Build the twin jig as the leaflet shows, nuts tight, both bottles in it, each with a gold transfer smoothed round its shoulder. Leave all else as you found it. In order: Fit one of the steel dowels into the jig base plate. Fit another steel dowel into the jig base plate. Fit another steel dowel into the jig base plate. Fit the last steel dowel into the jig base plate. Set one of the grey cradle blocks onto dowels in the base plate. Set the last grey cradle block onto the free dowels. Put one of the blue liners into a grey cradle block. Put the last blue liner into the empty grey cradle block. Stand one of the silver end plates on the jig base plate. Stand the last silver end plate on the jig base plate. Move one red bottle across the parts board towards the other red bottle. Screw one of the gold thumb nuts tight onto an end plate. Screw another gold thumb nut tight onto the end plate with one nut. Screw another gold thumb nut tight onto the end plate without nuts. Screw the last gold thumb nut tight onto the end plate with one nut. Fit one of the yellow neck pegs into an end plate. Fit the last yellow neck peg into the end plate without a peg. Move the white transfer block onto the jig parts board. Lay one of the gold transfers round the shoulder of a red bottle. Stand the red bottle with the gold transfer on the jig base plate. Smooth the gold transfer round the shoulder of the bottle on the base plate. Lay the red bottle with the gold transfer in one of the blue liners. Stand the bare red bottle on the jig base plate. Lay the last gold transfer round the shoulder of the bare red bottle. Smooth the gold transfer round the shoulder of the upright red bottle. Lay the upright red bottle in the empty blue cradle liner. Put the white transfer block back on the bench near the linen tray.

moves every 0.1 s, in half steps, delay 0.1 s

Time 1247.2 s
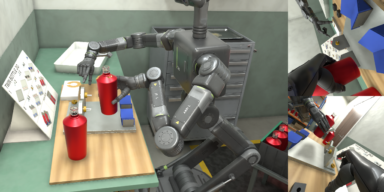C527 R434663597494587450490450414072t515488623i515606624m506544574r490540566l478539559e501630684 L469649530429543444561498421073t516498625i522408628m505412626r488411622l473402606e531661471

L489488517512508472500
L489486517514508473500i499519501r500506500
L488486517514508473500
L488486517514508473500r500504500l500502501
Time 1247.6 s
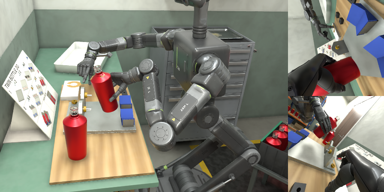C527 R434663597494587450490450414072t515488623i515606624m506544574r490540566l478539559e501630684 L466648534436561453555494417073t516498625i522408628m505412626r488411622l472402606e524658475

L487486519512508472500
L487486519512508472500
L488486517514508473500r500506500
L489488517514508473500
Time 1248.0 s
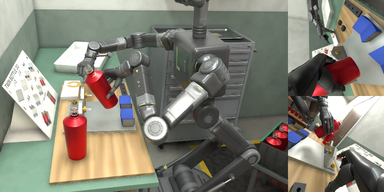C527 R434663597494587450490450414072t515488623i515606624m506544574r490540566l478539559e501630684 L463647539448577463548491413073t515498625i522408628m505411626r488411622l473402605e518654480

L488488517514508473500
L488488517514510473500
L487488519514510473500e476478519
L488488517512508472500e477470511
